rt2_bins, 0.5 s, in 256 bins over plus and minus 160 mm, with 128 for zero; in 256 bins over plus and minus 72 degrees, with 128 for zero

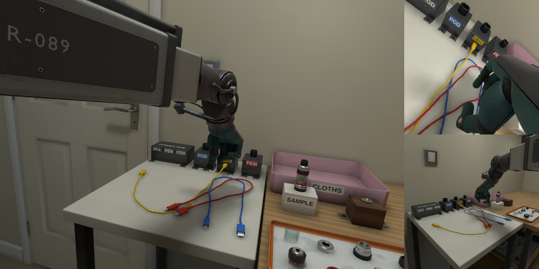R 616 -233 82, -11 2 -99, 97 -22 -11, 12, tips 17 26 104, 17 70 105, 6 36 87, -8 31 78, -18 32 70. Base. Camera 36 -300 302, 96 18 -22, 20 -98 6

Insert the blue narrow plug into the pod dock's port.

0 93 128 126 128 128 194 222 128 128 128 128 128 128 128 128 128 128 128 128 128 128 128 128 128 128
